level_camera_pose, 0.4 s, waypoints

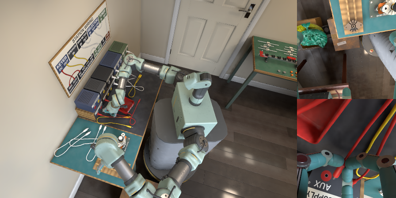R -231 1167 658, -37 92 12, -32 0 -95, 4, tips 0 -13 133, 5 4 132, -8 6 132. L -120 880 219, 0 100 0, -6 0 100, 142, tips 0 82 147, 71 -41 147, -71 -41 147. Base. Camera 1190, 4 83 56, 100 -5 0
R442792414463592512468500405004t500500500i500500500m500500500 L470720305500600500494500600142t500500500i500500500m500500500 B500500500

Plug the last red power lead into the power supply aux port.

R438795416462592512468499405000t500507496i494495495m506495495
